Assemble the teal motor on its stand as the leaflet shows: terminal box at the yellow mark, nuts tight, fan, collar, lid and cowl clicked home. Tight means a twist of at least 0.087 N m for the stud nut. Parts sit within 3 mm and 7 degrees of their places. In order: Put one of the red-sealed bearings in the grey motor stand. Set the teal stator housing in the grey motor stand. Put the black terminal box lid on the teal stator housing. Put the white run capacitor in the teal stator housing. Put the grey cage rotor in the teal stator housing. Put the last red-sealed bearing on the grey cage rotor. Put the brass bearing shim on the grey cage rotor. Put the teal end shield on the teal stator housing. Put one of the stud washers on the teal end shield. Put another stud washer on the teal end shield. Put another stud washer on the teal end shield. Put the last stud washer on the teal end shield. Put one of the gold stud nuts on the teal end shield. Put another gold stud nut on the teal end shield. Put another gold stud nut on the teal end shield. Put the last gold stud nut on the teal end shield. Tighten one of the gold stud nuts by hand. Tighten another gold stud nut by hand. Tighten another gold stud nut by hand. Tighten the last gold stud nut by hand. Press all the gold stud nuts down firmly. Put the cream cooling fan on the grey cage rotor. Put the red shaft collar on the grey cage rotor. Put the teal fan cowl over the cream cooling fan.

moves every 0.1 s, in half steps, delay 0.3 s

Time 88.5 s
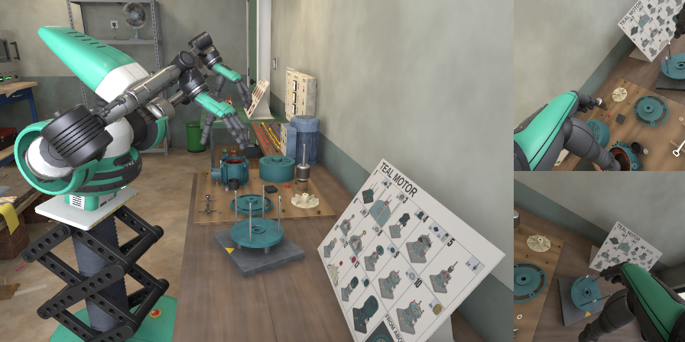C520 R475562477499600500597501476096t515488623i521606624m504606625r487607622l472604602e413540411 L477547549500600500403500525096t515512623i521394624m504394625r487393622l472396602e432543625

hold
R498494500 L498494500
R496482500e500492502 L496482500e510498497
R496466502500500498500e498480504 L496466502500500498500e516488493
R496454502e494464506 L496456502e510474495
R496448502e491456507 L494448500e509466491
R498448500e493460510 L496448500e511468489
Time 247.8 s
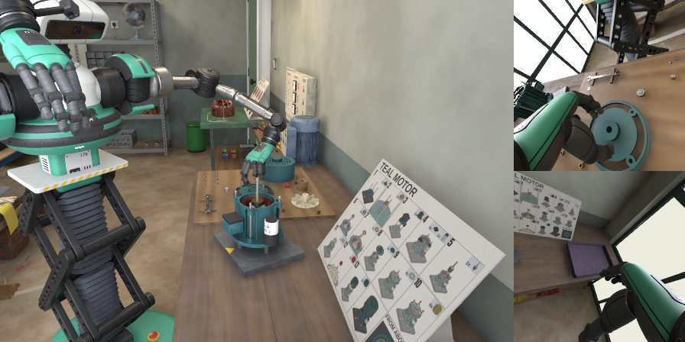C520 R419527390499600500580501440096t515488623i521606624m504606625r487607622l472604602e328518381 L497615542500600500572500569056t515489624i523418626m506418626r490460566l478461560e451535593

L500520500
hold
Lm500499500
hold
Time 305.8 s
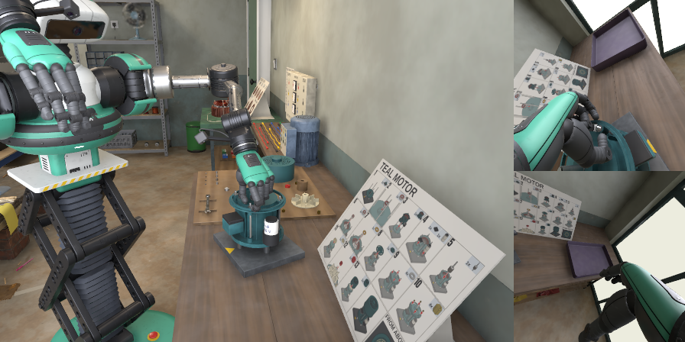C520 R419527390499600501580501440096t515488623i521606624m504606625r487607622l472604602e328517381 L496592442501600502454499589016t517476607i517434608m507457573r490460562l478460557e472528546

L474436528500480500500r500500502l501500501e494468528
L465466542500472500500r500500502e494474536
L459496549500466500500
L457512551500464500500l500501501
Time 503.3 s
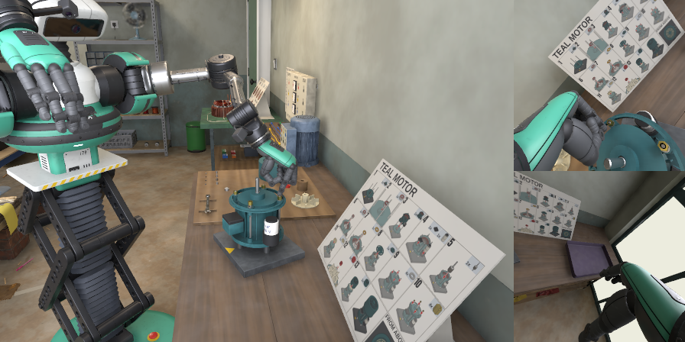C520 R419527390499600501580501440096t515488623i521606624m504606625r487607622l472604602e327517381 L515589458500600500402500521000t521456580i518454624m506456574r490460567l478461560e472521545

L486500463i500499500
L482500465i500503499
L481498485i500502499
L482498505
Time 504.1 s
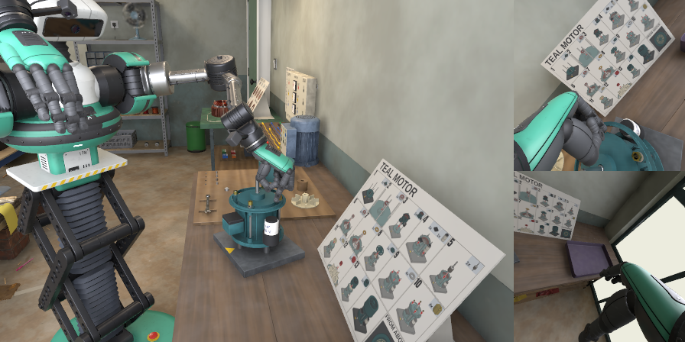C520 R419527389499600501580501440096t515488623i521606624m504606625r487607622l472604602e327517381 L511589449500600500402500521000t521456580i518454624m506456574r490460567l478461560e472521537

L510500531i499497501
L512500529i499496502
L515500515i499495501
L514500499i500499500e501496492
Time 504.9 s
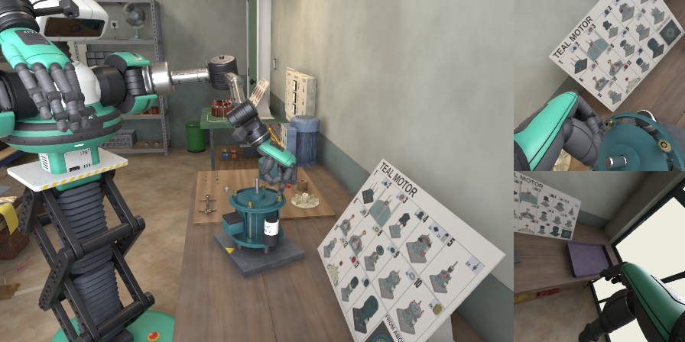C520 R419527390499600500580501440096t515488623i521606624m504606625r487607622l472604602e327517381 L515589458500600500402500521000t521456580i518454624m506456574r490460567l478461560e472521545

L487496459i500498501
L482502463i500503499
L479500481i500504499
L482498503
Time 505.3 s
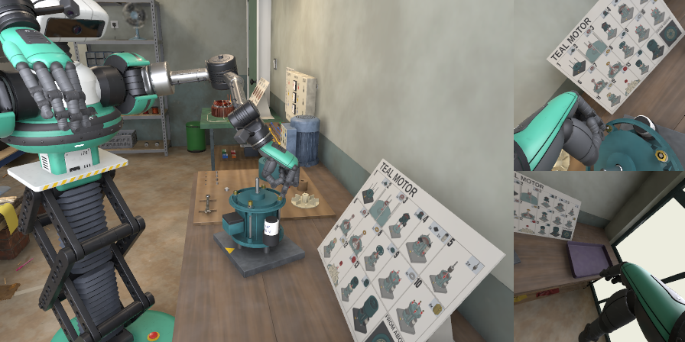C520 R419527390499600500580501440096t515488623i521606624m504606625r487607622l472604602e327517381 L515588454500600500402500521000t521456580i517449626m506456574r490460567l478461560e472521540

L493498520
L502500526
L504502526
L506500526
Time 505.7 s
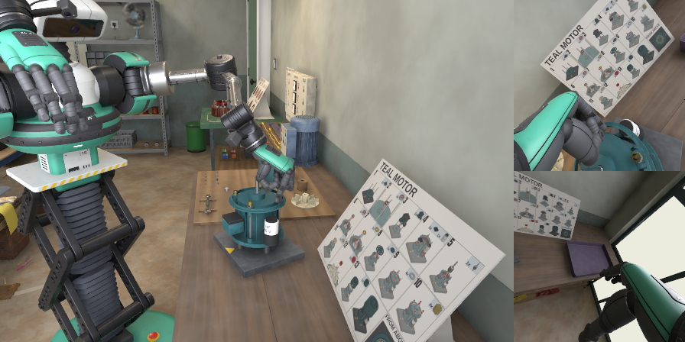C520 R419528389499600501580501440096t515488623i521606624m504606625r487607622l472604602e327517381 L511589449500600500402500521000t521456580i517453624m506456574r490460567l478461560e472521537

L512502535
L512500533
L515500519i499495502
L514500501
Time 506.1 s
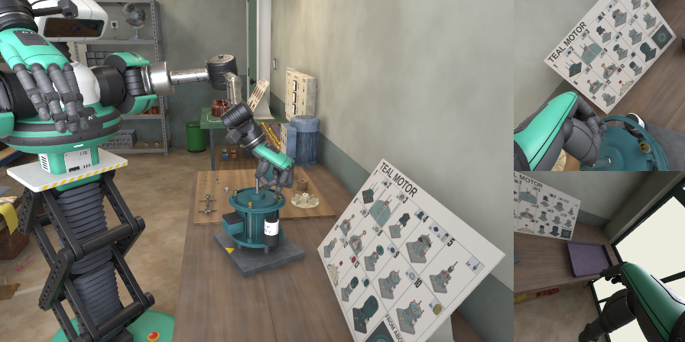C520 R419527389499600501580501440096t515488623i521606624m504606625r487607622l472604602e327517381 L512589454500600500402500522000t521456580i518456623m506456574r490460567l478461560e472521542

L509500493
hold
hold
hold
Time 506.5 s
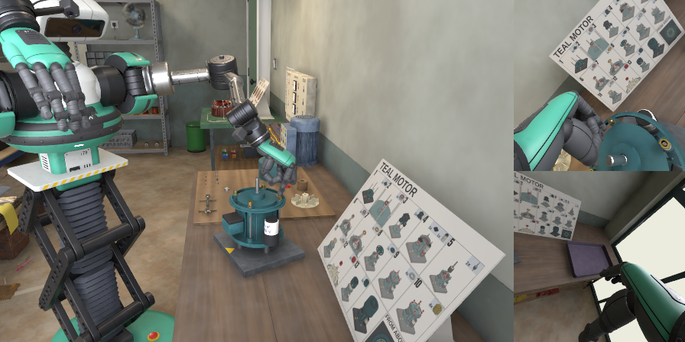C520 R419527390499600500580501440096t515488623i521606624m504606625r487607622l472604602e327517381 L515589458500600500402500521000t521456580i517452625m506456574r490460567l478461560e472522545

hold
hold
L500492500
L498484500502498500500
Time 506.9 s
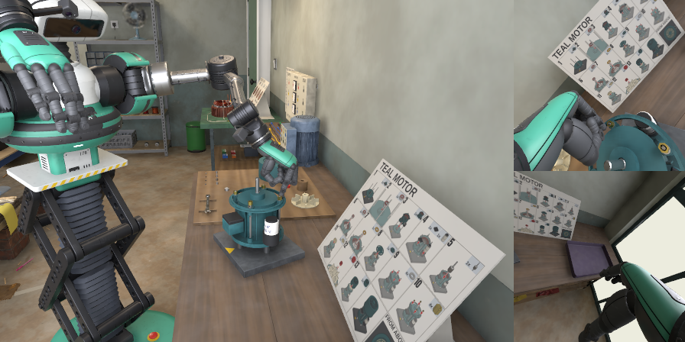C520 R419527389499600501580501440096t515488623i521606624m504606625r487607622l472604602e327517381 L515589457500600500402500521000t521456580i517452625m506456574r490460567l478461560e472522545

L496486498506486500500e499488478
L492492497510474499500e499484462
L490494495512470499500
L490494493514468501500
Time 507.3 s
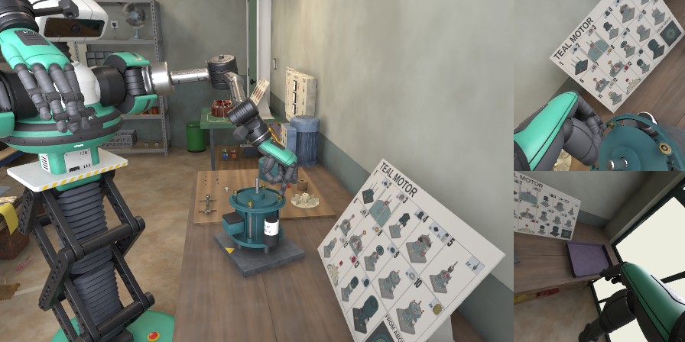C520 R419527389499600501580501440096t515488623i521606624m504606625r487607622l472604602e327517381 L515587458500600501402499521000t521456580i517452625m506456574r490460567l478461560e472521545

L490496495514468501500
L490496495514468499500
L490496497514468499500
L490496495512470501500
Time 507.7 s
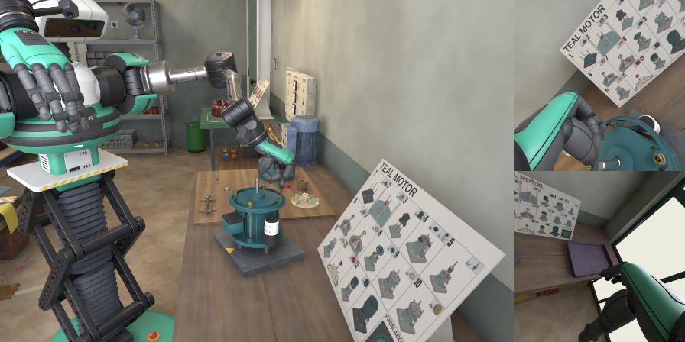C520 R419527390499600501580501440096t515488623i521606624m504606625r487607622l472604602e327517381 L513586457498600508400498499000t521456580i517452625m506456574r490460567l478461560e471519535

L492496497508482501500
hold
hold
hold
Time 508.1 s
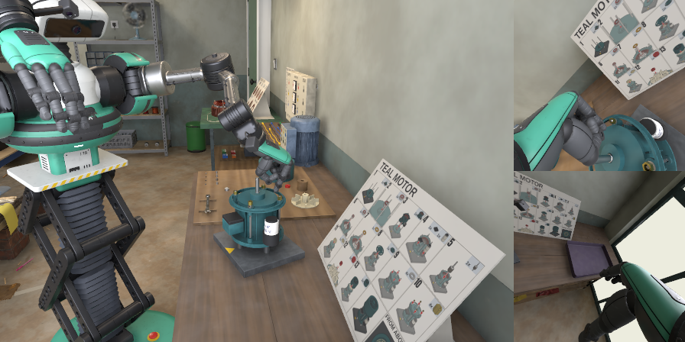C520 R419527390499600500580501440096t515488623i521606624m504606625r487607622l472604602e327517381 L510585456495598517403499475000t521456580i517452625m506456574r490460567l478461560e469520524

hold
L513502489
L522506477
L515512483
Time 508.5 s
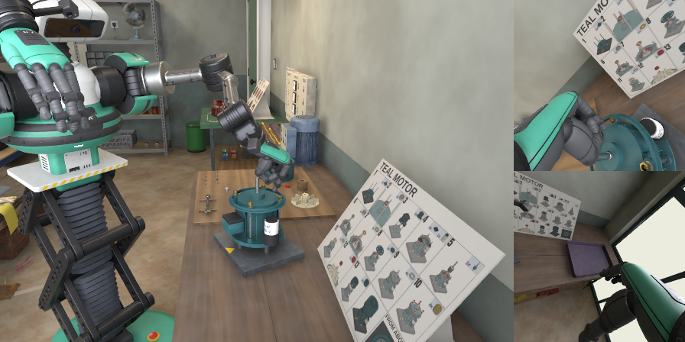C520 R419527390499600500580501440096t515488623i521606624m504606625r487607622l472604602e327517381 L510585456495598519404500473000t521456580i517452625m506456574r490460567l478461560e469520523

L504514494
hold
L498508500
hold
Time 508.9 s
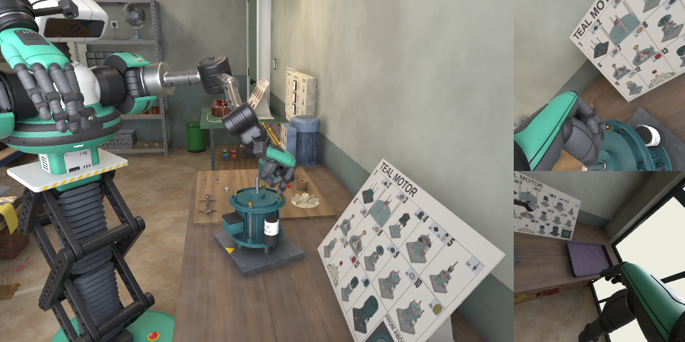C520 R419527389499600501580501440096t515488623i521606624m504606625r487607622l472604602e327517381 L513586453494598519404500473000t521456580i517452625m506456574r490460567l478461560e468521519

hold
L500502496
L503496492e497494492
L505500482e493498482
L508506476e490504473
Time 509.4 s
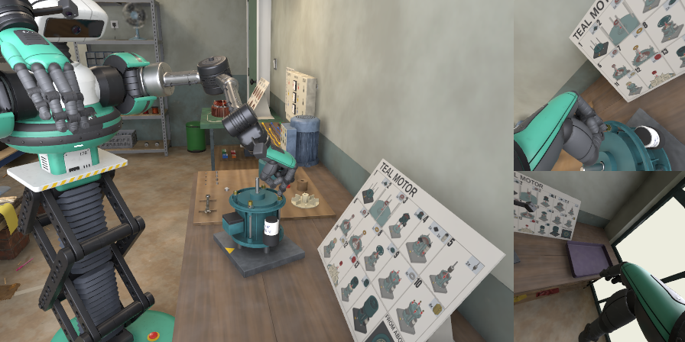C520 R419527390499600500580501440096t515488623i521606624m504606625r487607622l472604602e327517381 L513586453495598518404500473000t521456580i517452625m506456574r490460567l478461560e468522518

L505510484
L500514502
L492512526
L489504539
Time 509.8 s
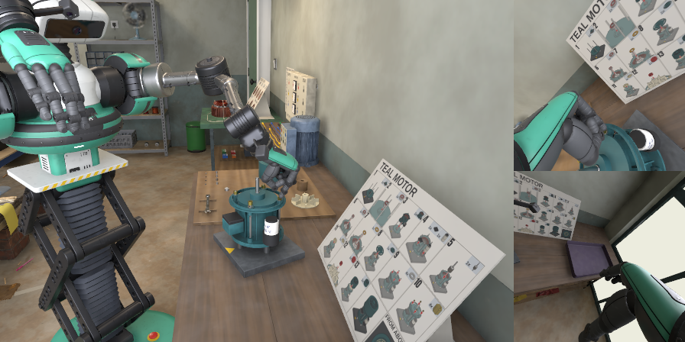C520 R419527389499600501580501440096t515488623i521606624m504606625r487607622l472604602e327517381 L514587450494598519404500473000t521456580i517452625m506456574r490460567l478461560e467522514

L492502534
L492502530i500501500
Li499501500
hold
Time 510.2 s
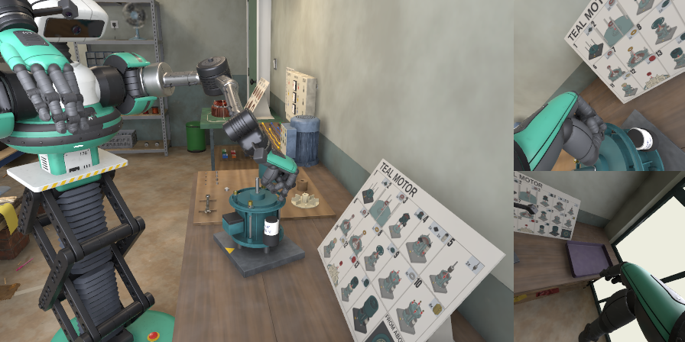C520 R419528389499600501580501440096t515488623i521606624m504606625r487607622l472604602e327517381 L514589451495598517403500474000t521456580i518451625m506456574r490460567l478461560e468522518

L488502525
L484502523
L480502523i499504499
L478502523
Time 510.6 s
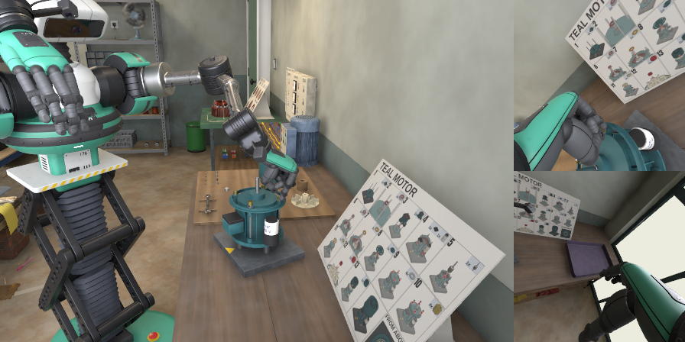C520 R419528388499600501580501440096t515488623i521606624m504606625r487607622l472604602e327517381 L514589452496598517403500474000t521456580i518450625m506456574r490460567l478461560e468521519

L478502525i499506498
L480502525i499507498
L480502527i499508497
L478502527i499510497
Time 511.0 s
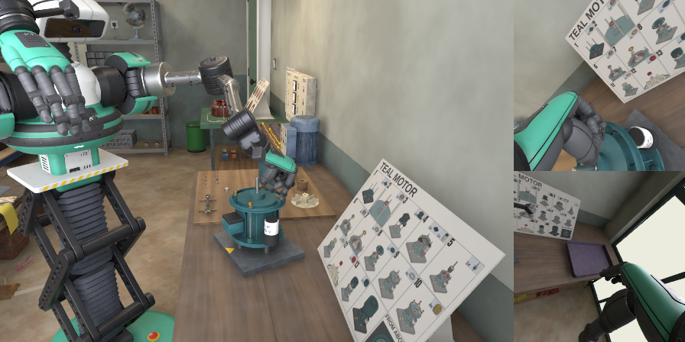C520 R420528388499600501580501440096t515488623i521606624m504606625r487607622l472604602e327517381 L513588451496598517403500474000t521456580i518446626m506456574r490460567l478461560e468521519

L476502526
L474502524i500514496
L468502524504496502500
L464500522i501518495
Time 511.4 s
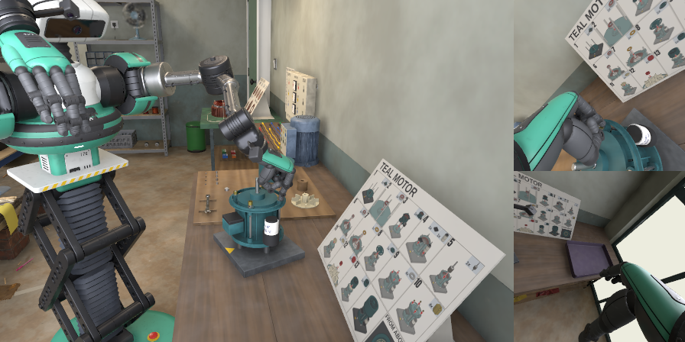C520 R420528388499600501580502440096t515488623i521606624m504606625r487607622l472604602e327517381 L512588451496598517403500475000t521456580i517443627m506456574r490460567l478461560e468521519

L467498518i501522494
L473494514i501526492
L478494523i502528492
L484494533i504531491
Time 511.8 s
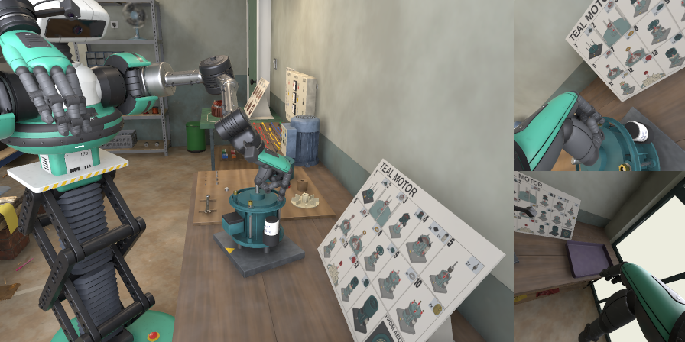C520 R420528388499600501580502440096t515488623i521606624m504606625r487607622l472604602e327517381 L510588450497599517403501475000t521456580i517436628m506456574r490460567l478461560e468521519

L482494535i505533490
Li503532489
Li504533488
Li506533487
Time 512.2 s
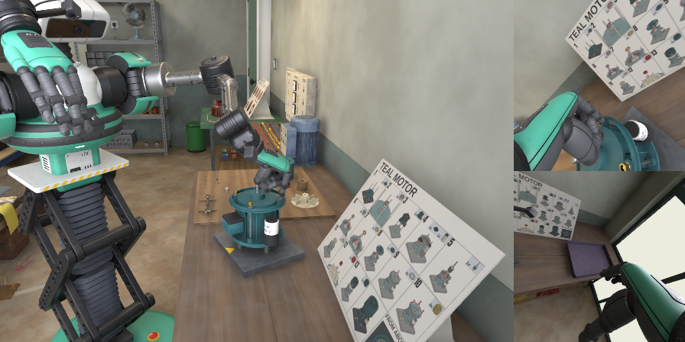C520 R421528388499600501580502440096t515488623i521606624m504606625r487607622l472604602e327517381 L510588450496599517403501475000t521456580i518437628m506456574r490460567l478461560e468521519

L476494524i506534487
L481488519i507535486
L485482513i509535485
L488474505
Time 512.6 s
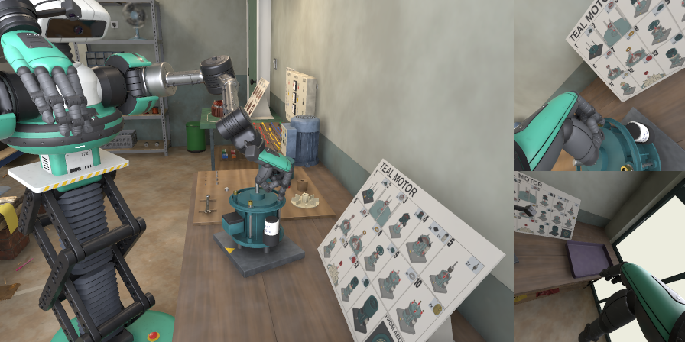C520 R421528388499600501580502440096t515488623i521606624m504606625r487607622l472604602e327517381 L511588450497599516403501475000t521456580i517439628m506456574r490460567l478461560e469521520

L486474499i510532485
L492484495i502508496
L502496494i497489506
Li498491505
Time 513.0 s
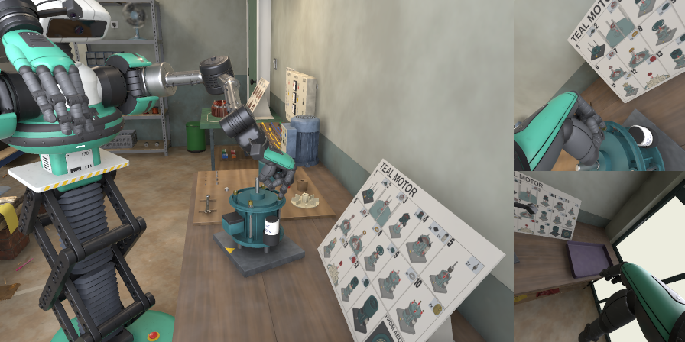C520 R421528389499600501580501440096t515488623i521606624m504606625r487607622l472604602e327517381 L512586451495598518403500474000t521456580i519461621m506456574r490460567l478461560e468521518

Li499494503
Li499497501
Li500497501
L496494502
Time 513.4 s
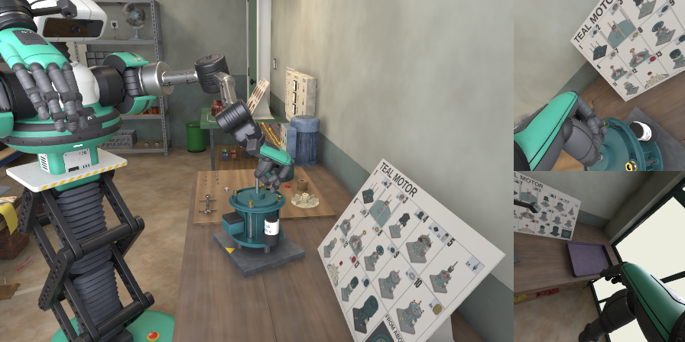C520 R419527389499600501580501440096t515488623i521606624m504606625r487607622l472604602e327517381 L510584450495598518404500473000t521457581i518458622m506456574r490460567l478461560e467520517

L498496502
hold
hold
L500498500
